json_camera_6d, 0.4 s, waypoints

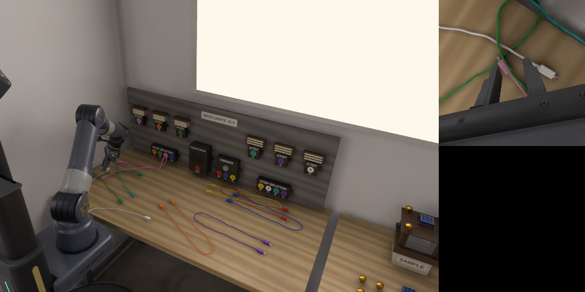R -611 110 1745, -48 83 28, -38 -48 79, 33. Base. Camera 1037, 4 -87 -49
{"arm": {"position": [-0.611, 0.110, 1.745], "rotation": [-0.796, -0.273, -0.541, -0.375, -0.479, 0.794], "gripper": 0.033}, "base": [0.000, 0.000, 0.000]}

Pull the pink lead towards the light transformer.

{"arm": {"position": [-0.604, 0.115, 1.742], "rotation": [-0.549, -0.093, -0.831, -0.762, -0.353, 0.543], "gripper": 0.033}, "base": [0.000, 0.000, 0.000]}
